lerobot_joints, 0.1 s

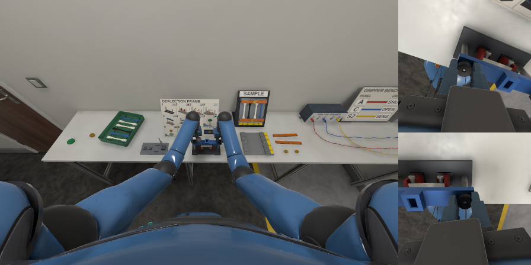R joints -9 27 73 0 -100 -2, 593 -137 132, 0 0 -100, 18 -98 0, 24. L joints -20 32 64 0 -97 30, 594 33 133, 0 0 -100, 19 -98 0, 25. Torso joints 830. Base. Head 0 54. Camera 105 0 896, 59 0 -81, 0 -100 0
{"right_j1.pos": -8.8, "right_j2.pos": 27.2, "right_j3.pos": 72.6, "right_j4.pos": -0.2, "right_j5.pos": -99.8, "right_j6.pos": -1.8, "right_grip.pos": 26, "left_j1.pos": -19.5, "left_j2.pos": 32.3, "left_j3.pos": 64.3, "left_j4.pos": 0.2, "left_j5.pos": -96.6, "left_j6.pos": 30.4, "left_grip.pos": 26, "t1.pos": 830.1, "forward.pos": 0.0, "left.pos": 0.0, "turn_left.pos": 0.0, "pan.pos": 0.1, "tilt.pos": 54.0}

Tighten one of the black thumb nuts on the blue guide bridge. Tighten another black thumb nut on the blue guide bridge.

{"right_j1.pos": -8.9, "right_j2.pos": 26.9, "right_j3.pos": 73.2, "right_j4.pos": -0.2, "right_j5.pos": -100.1, "right_j6.pos": 23.8, "right_grip.pos": 0, "left_j1.pos": -19.7, "left_j2.pos": 31.8, "left_j3.pos": 65.3, "left_j4.pos": 0.1, "left_j5.pos": -97.2, "left_j6.pos": 4.5, "left_grip.pos": 0, "t1.pos": 830.2, "forward.pos": 0.1, "left.pos": 0.0, "turn_left.pos": 0.0, "pan.pos": 0.1, "tilt.pos": 54.0}
